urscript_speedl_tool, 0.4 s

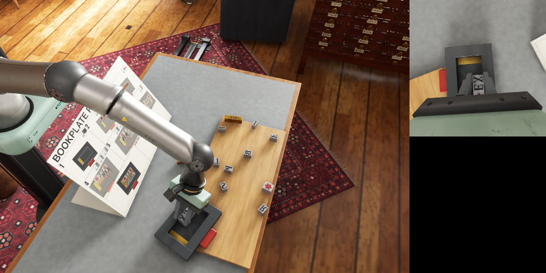R -89 877 356, -25 91 -34, -81 0 59, 25. Base. Camera 927, -2 80 59, 100 3 0

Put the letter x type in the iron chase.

speedl(in_tool([0.000, 0.000, 0.000, 0.00, 0.00, 0.00]), a=5)
rq_move(162)
set_base([0.000, 0.000, 0.000])
